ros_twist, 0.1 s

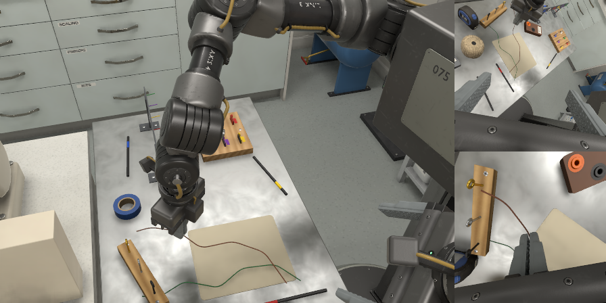R 599 -156 967, 4 -6 -100, -82 -58 0, 2. L 445 150 1220, 7 -73 -68, -79 -46 41, 110. Camera 723 331 1665, -31 -65 -70, -91 42 0

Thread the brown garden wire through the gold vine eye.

right_twist: {linear: {x: 0.054, y: -0.004, z: -0.030}, angular: {x: 0.10, y: 0.05, z: -0.03}}
right_gripper: {position: 0.004}
left_twist: {linear: {x: 0.000, y: 0.000, z: 0.000}, angular: {x: 0.00, y: 0.00, z: 0.00}}
left_gripper: {position: 0.110}
